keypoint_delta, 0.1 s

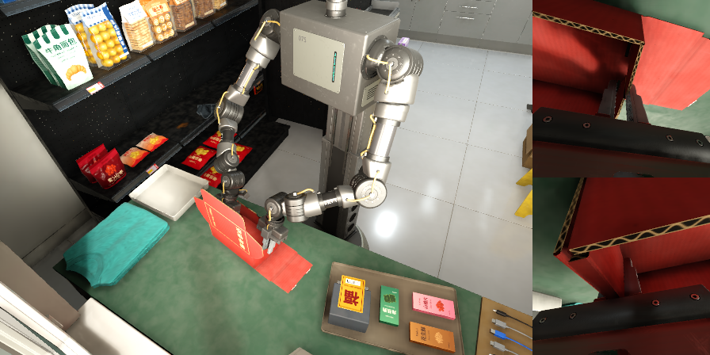R -246 1051 839, -30 89 -33, 74 0 -68, 9. L -55 1023 691, -23 95 -21, 74 3 -67, 16. Base. Camera 1073, -4 69 73, 100 6 0

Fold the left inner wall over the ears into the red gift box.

R498506503509499490496498502 L525452487487501510487496510 B500500500
